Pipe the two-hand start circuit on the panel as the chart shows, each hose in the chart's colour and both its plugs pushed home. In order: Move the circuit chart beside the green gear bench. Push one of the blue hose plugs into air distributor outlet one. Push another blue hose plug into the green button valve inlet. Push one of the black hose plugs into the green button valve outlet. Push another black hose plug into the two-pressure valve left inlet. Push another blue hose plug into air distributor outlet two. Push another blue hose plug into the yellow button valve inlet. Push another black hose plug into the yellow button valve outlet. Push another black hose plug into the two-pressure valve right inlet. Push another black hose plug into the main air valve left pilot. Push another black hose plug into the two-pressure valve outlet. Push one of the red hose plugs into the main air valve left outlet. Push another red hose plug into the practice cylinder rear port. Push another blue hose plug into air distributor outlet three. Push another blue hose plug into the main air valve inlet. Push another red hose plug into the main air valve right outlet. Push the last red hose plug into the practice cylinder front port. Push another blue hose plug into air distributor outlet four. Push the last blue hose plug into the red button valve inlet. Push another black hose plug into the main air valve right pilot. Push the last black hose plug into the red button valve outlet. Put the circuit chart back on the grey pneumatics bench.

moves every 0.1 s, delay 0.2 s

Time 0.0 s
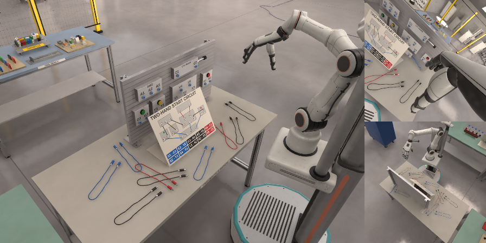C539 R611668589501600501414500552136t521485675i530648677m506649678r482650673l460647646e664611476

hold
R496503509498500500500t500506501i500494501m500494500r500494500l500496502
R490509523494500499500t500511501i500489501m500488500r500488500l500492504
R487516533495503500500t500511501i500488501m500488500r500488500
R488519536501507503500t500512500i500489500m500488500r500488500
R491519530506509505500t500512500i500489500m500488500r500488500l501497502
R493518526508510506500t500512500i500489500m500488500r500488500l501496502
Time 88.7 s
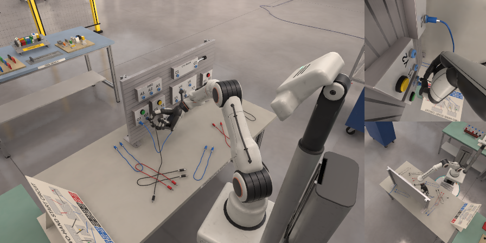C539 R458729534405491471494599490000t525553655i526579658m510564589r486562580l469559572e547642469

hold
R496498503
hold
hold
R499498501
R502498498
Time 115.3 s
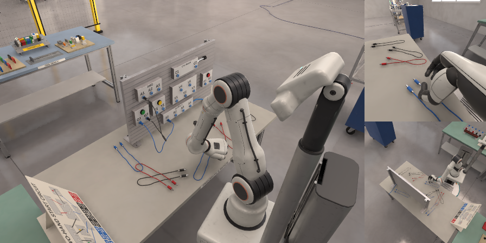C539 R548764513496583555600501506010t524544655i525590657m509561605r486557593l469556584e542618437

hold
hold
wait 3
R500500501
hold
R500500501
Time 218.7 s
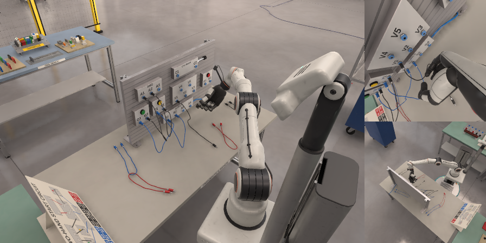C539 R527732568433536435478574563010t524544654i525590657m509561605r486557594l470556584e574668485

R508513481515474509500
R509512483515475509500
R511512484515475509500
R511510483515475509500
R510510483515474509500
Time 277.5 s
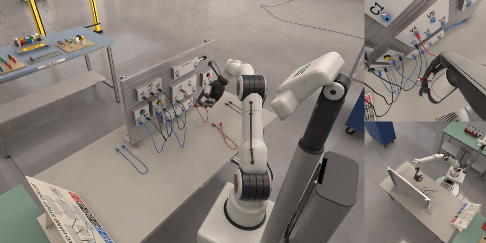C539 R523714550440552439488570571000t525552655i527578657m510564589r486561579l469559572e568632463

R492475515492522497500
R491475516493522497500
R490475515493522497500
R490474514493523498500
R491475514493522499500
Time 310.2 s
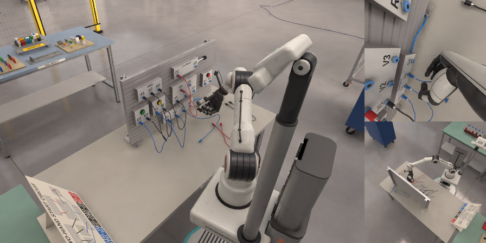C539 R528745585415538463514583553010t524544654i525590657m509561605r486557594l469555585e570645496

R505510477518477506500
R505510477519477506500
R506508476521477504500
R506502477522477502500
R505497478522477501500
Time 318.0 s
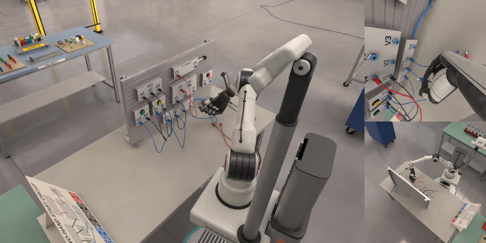C539 R530736575411516458500593536000t525552654i526578657m510564589r486561580l469559572e574646496

R488486510482513496500
R485487511486511497500
R483489511489508497500
R482493512494504498500
R483497514498501500500
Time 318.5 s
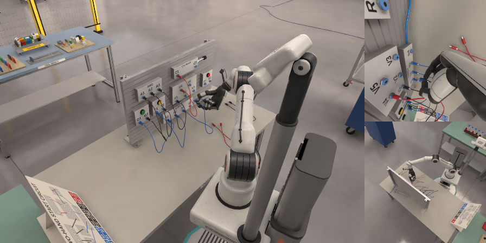C539 R524730582404513474511599507000t525552654i526578657m510564589r486561580l469559572e571646497

R485499513
R487500511
R493499505
hold
R500499499t501509496i502491495
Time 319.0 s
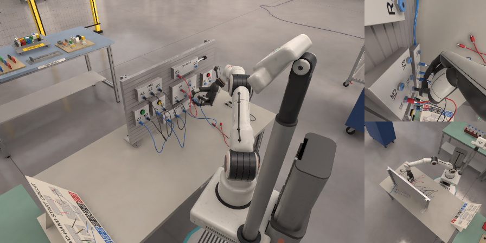C539 R516729589404513475512599503000t525552654i526578657m510564589r486561580l469559572e567652501

Rt501506497i501494497
R500499499t500505498i500495498
Ri500495498
hold
Rt501505498
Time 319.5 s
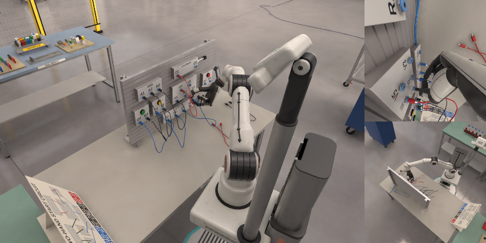C539 R516729589404512476512599503000t524551655i526578657m510564589r486561580l469559572e567652501

hold
hold
hold
R498499501499500499500
R496500503
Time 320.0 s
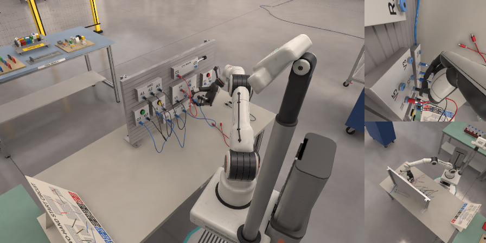C539 R516729589404512476512599503000t524551655i526578657m510564589r486561580l469559572e567652501

R496500502
Rt501506498i501493497
Rt501505498i501494497
hold
Ri501495497
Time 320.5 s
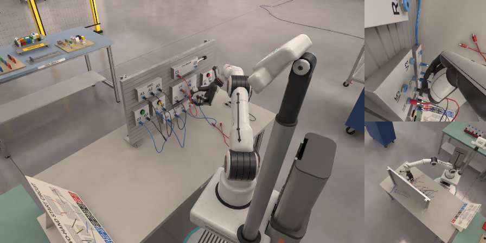C539 R514730590404513476513599502000t524551655i526578657m510564589r486561580l469559572e566654502

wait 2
R500499500
R499499500
R498499500
R498499501
R498499501
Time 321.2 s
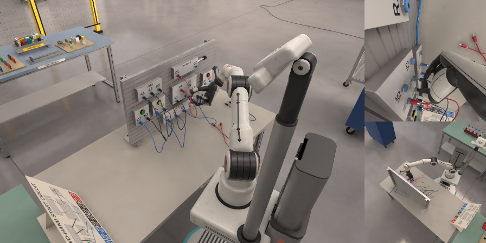C539 R514730590404513476513599502000t524551655i526578657m510564589r486561580l469559572e566654502

R498499501
R498499500
hold
Rt501506497
Rt501507497i501493497
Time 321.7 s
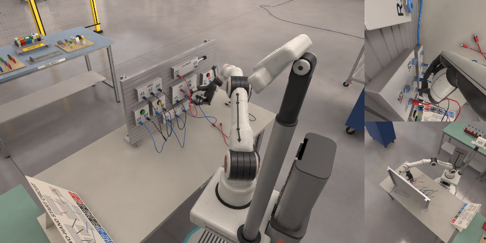C539 R513730591404513476513599502000t524551655i526578657m510564589r486561580l469559572e566655503

Rt501508496i501492496
Rt501505498i501495498
hold
Rt501506497
Rt501507497i501493497
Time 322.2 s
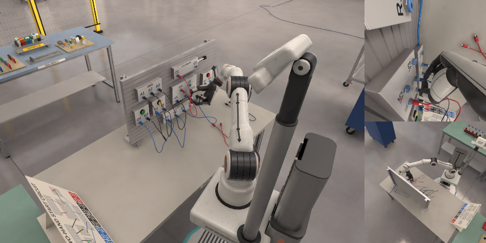C539 R513730591404513476513599502000t524551655i526578657m510564589r486561580l469559572e566655503

Rt502510496i502490495m500500501
Rt502513494i502487493
R499499500t502515493i503486492
Rt503517492i504484491
Rt503519490i504483489
Rt503520490i504482489m500500499
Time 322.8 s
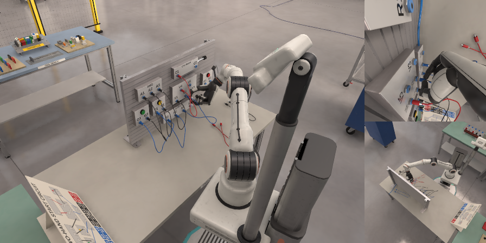C539 R513730592404513476513599502000t524551655i526578657m510564590r486561580l469559572e566656503

R498499500
hold
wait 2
R499499499
R498499500
hold
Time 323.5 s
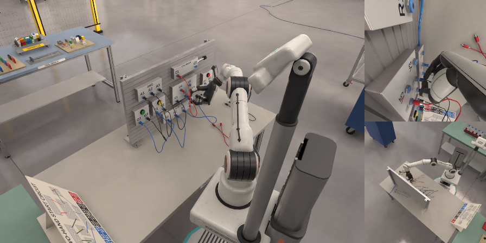C539 R513730592404513476513599502000t524552655i526578657m510564589r486561580l469559572e566656503

hold
R498499500
R496499502
R493499504
R492498505
R492498504
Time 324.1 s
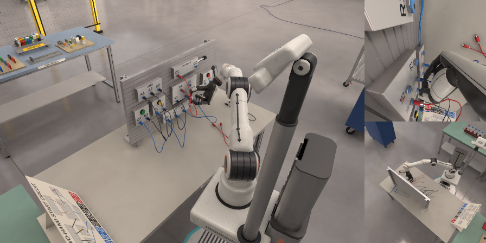C539 R512730592404513476513599502000t523552655i526578657m510564589r486561580l469559572e565657503

R493499503
hold
hold
Ri504480488
R496499500
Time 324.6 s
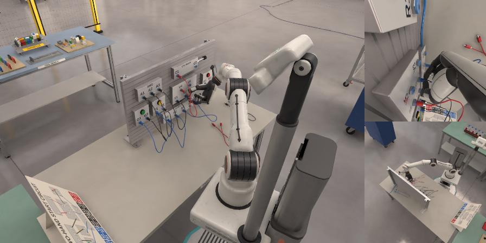C539 R511730594404513476513599502000t521552654i526578657m510564589r486561580l469559572e565659504

R499499498
R500499496
R500499496
R500499497t504517491i502483489
Rt503513494i501487492m500501499r499501499l500501499
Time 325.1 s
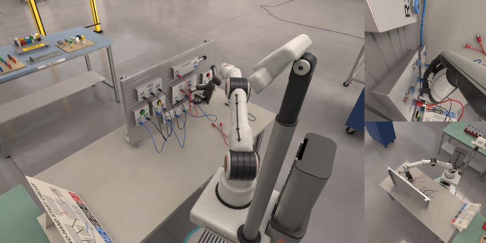C539 R511730593404513476513599502000t522552655i527578658m510564589r486561580l469559572e565657504

Rt503510496i500489494
Rt502512494i499488492
Rt503514493i503487492m500500501l501499500
hold
Rt502510496i501490495
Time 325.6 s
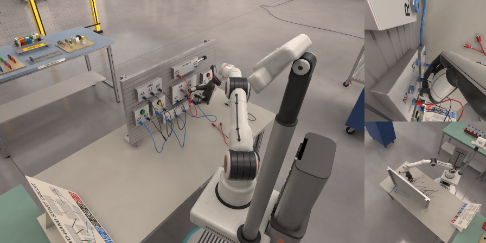C539 R511730593404513476513599502000t523552655i526578658m510565588r485562579l468560571e565657504

Rt502508497i501492496
Rt501503499i501497499
Rt500499500i501500500l500501500
Ri500501500
Rt500498500i499502500
Rt500498500i499503500
Rt500495500i499507499m500499501r500499501l501499501
Rt501491500i499511499m500499507r500497506l501498503
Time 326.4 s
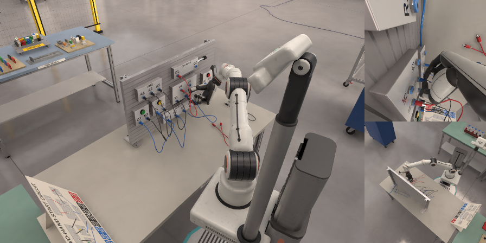C539 R511730593404513476513599502001t523550655i527579658m510565589r485562579l468560571e565657504

Rt502494500i499508499m500497510r501497509l501498506
Rt501499500m499498511r500498505l501497509
Ri499500500m499500508r501496505l501498504
Rm499500506r500497505l500500502
Rl501500502
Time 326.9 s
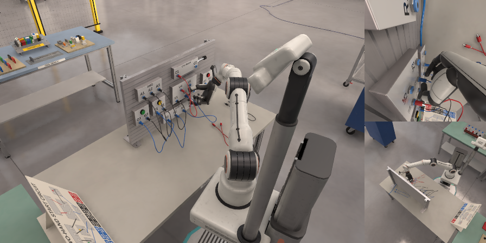C539 R511730593404513476513599502011t524544655i525590657m509562601r486558587l469557580e565657504

R501499499
Rr500501502
Rm500501501r500501502l500500502
hold
R500498499l500499502
R501498499
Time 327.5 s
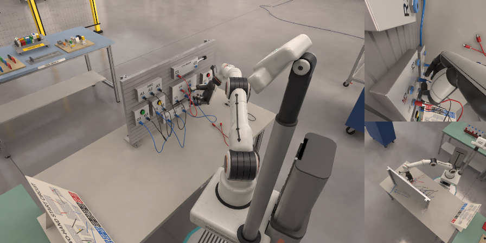C539 R511730593404513476513599502010t524544655i525590657m509561605r486556593l469557583e565657504

R507498502l501499501
R515498505
R522497502
R527496497
R531493499501501500500
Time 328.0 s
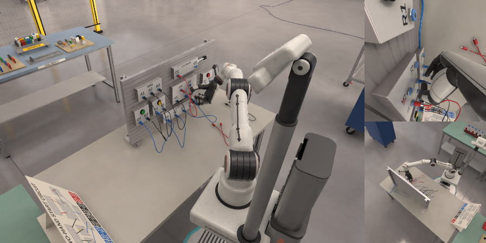C539 R517729595404513476513599502010t524544655i525590657m509562605r486557593l470555584e568660505

R534491504502502500500
R520493503
R502499498
R486504494499499500500
R482505492498498500500
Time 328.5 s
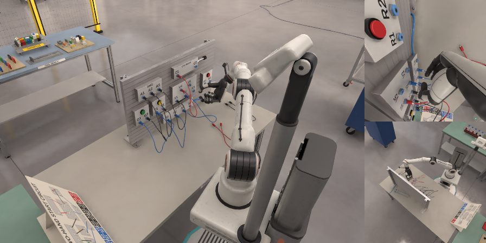C539 R529727596403514478513599503010t524544655i525590657m509562605r486557593l470555584e573659504

R487504494
R496501497
hold
hold
hold
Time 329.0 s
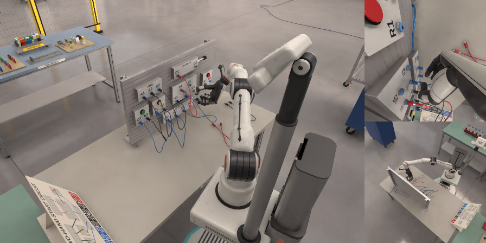C539 R524729593404513476513599502010t524544655i525590657m509562605r486557593l470555584e570658504

B497495500
B492486500
R501499500 B486476500
B481467500
B475458500
B472452499
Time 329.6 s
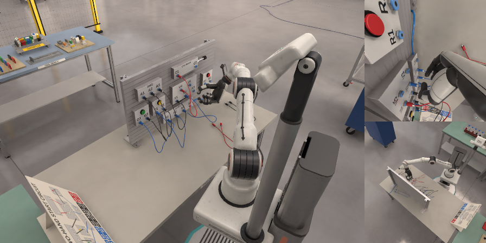C539 R529729596404513476513599502010t524544655i525590657m509562605r486557593l470555584e576659507

B469447499
B468445499
B468444500
B469446500
B471449499
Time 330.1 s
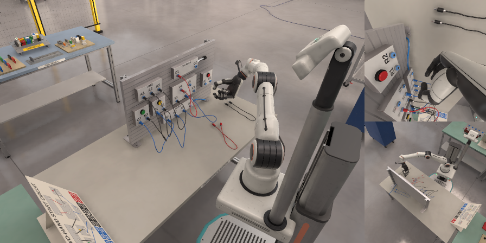C539 R556729611404513476513599502010t524544655i525590657m509562605r486557593l470555584e603659522

B474455499
B478462500
B483471500
B489481500
B495491500
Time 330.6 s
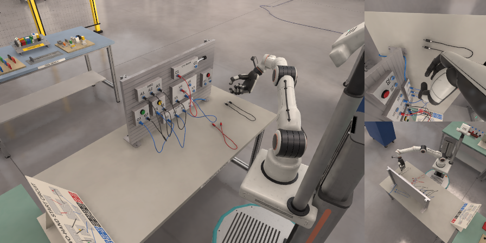C539 R583729626404513476513599502010t524544655i525590657m509562605r486557593l470555584e629658536

hold
hold
hold
hold
hold
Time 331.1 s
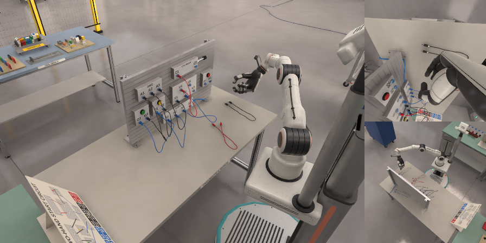C539 R588729629404513476513599502010t524544655i525590657m509562605r486557593l470555584e634658539

hold
R497511494505499498500
R494524488510498496500
R493529483513498494500
R494527481516499491500
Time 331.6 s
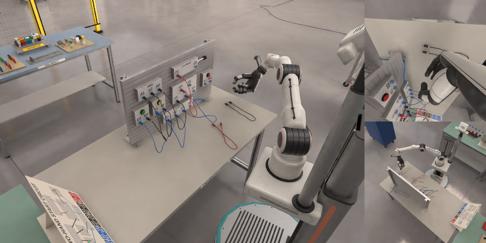C539 R587733628404516476515599507010t524544655i525590657m509562605r486557593l470555584e633655537

R495523479518501489500
R496519477519502488500
R497515475519503486500
R496512474518503484500
R493511473517502483500
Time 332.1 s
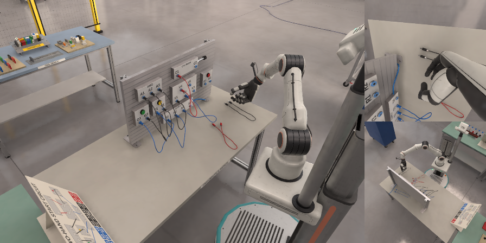C539 R585746619408535481527590534010t524544655i525590657m509562605r486557593l470555584e630639527

R490511472516501482500
R490510470517499480500
R492508470518498479500
R497504467518496479500
R501502465518495480500
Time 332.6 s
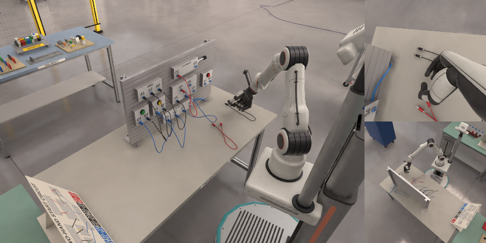C539 R581755605425567501553558561010t524544655i525590657m509562605r486557593l470555584e619620505

R501501463519495482500
R496502461518494484500
R483505461516494488500
R472510463513496491500
R468513470508497495500
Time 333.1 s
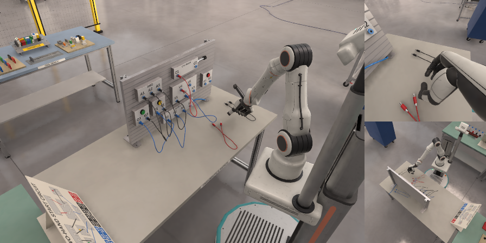C539 R581756588450584522559515580010t524544655i525590657m509562605r486557593l470555584e613613490

R469514477504498498500
R473513482503498500500
R479511485502498500500
R489506491
hold
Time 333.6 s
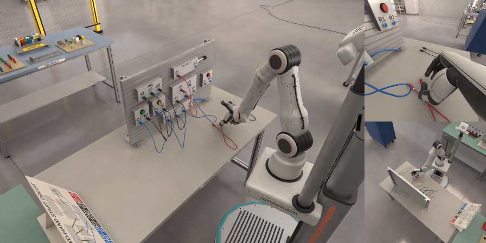C539 R566763574455584531556500583010t524544655i525590657m509562605r486557593l470555584e601617492

hold
R500499500
hold
hold
hold
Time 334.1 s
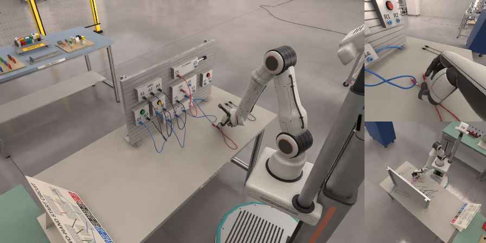C539 R564764573455584530555500583010t524544655i525590657m509562605r486557593l470555584e600617493

hold
hold
R501500500
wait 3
R491506506500499500500t500499500i500500499
R483512512500497500500
R479516515500496500500
R481514513500496500500
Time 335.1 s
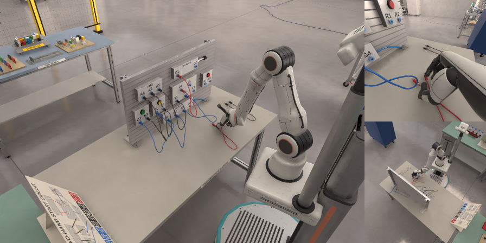C539 R560767576454584529554500584011t524544655i525590656m509562605r486557593l470555584e598620496

R489513508
R496511502
R500509499
R501506499
R501504499
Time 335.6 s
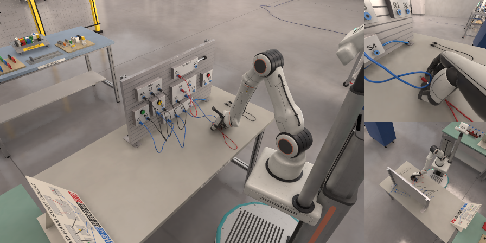C539 R555774579453584527551500586011t524543655i525590656m509562605r486557593l470555584e592625503

R500502500
R500502500
Rt500499500
Ri500500501
Rm500500501
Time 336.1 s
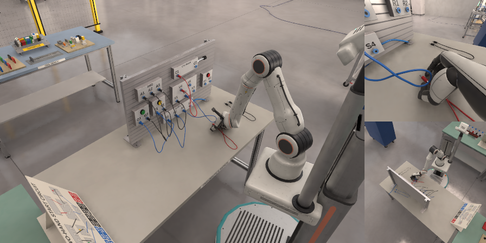C539 R555775579453584528551500586011t525544654i525590656m509562605r486557593l470555584e592626504

Rt500502501i500498501
Rt499505500i500496500
Ri500496500
Rt499504500i500495500
Ri500496500
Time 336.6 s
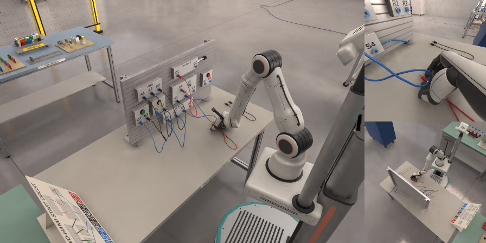C539 R555775580453584528551500586006t525547654i525587656m509562606r486557593l470555584e592626504

Rt499502500i500496500
Rt499503500i500495500
Rt499503500
Rt500499500i500499500
Rt500503499i501496498m500500498r500501499l500500499
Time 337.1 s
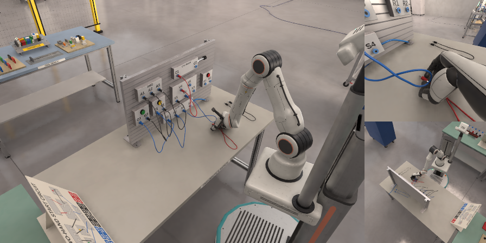C539 R555775580453584528551500586001t525549654i526582657m509562606r486557593l470555584e592626504

Rt500507497i501492496m500499495r500500496l500500496
Rt501511496i502490495l501501496
R501500499m500500495r500500496l501501496
R501497499i502492496m500500495r500500496l501501496
R501492499i501491496r500500496
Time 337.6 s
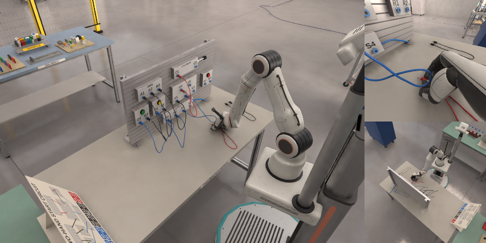C539 R555775579453584528551500586000t525552653i526579656m509561600r486557589l470556580e592626504

R500484499t501506498i501494498m500500496r500501496l500501497
R500480499t501503499i500497499m500500496r500501496l500501497
R500487499m500500496r500501496l500501497
Rm500500496r499501496l500501497
R500500500m500501497
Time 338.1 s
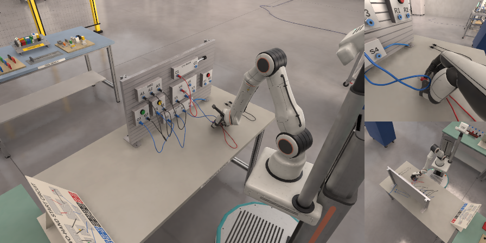C539 R555769579453584528551500586000t524552654i526580657m509561593r486557583l470558575e595622499

Rt501505499i501495498r499502498l500501498
R501499500m500502498l500501499
Rr500502499
hold
hold
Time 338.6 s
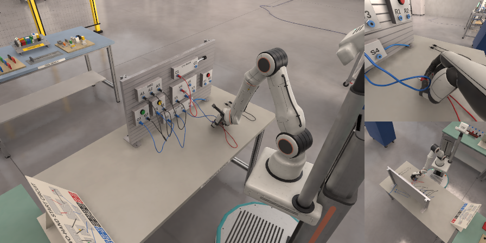C539 R555769579453584528551500586000t524552655i526579657m509563589r486559580l469559572e595622499

hold
hold
hold
hold
hold
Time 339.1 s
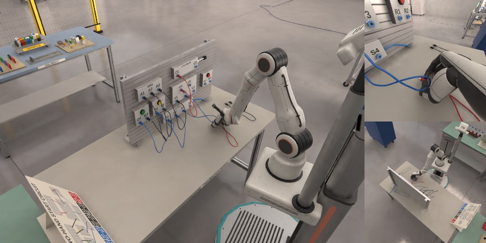C539 R555769579453584528551500586000t524552655i526579657m509564589r486560580l469559572e595622499

R505486502502501502500
R510472504503503503500
R515461507504505505500
R519457510504507506500t501505497i501494497r499501499
R521455512505508507500t501507497i501493497
R523456513504509508500i501492496
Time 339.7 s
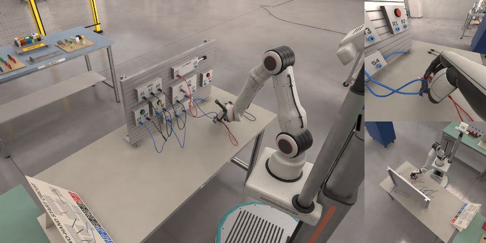C539 R559756582450580534556499583000t524552655i526579657m509564589r486560580l469559572e604615490

R523455513504509509500t501509496
R523455513504509509500t501510495i502490495r500501500
R524455513503509511500t501511495
R523456514502508512500
R523456514501508513500
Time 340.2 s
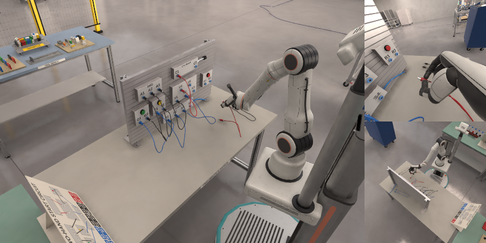C539 R570733589445569547567503574000t524552655i526579657m509563589r485561579l469560572e615609477

R522455513500508514500i502489494
R523454513500507515500
R523454513499506516500
R522455512498505516500
R521455512498505517500
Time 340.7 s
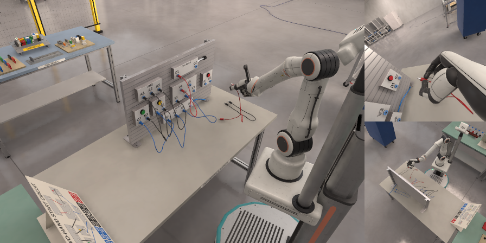C539 R584706598436551557574523563000t524552655i526579657m509563589r486561580l469560572e625607457

R521454512497504517500
R520454511496502517500
R519452510495501517500
R517452509495500516500
R514451508495498516500
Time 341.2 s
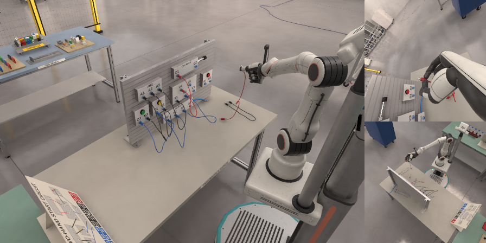C539 R594680604426532559566550556000t524552655i526579657m509563589r486561580l469560572e626607449

R511449506495496515500
R507448503495495514500
R500450499495493513500
R485460492493490513500
R471475486490487512500
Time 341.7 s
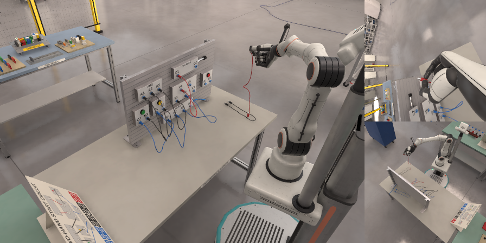C539 R600655607417517553548571552000t524552655i526579657m509563589r486561580l469560572e624607450

R463497484487486511500
R462515484484485510500
R463528486482485509500
R465534488481486509500
R465539490481487508500
